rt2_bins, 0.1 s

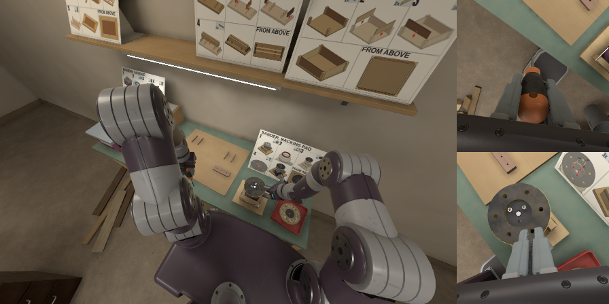R 398 -16 223, 29 48 -83, 85 -52 0, 8. L 251 345 364, 1 1 -100, 41 -91 0, 33. Base. Camera 10 33 972, 55 25 -80, 42 -91 0

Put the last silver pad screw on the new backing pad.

0 128 138 126 128 128 132 240 128 128 128 128 128 128 254 128 128 128
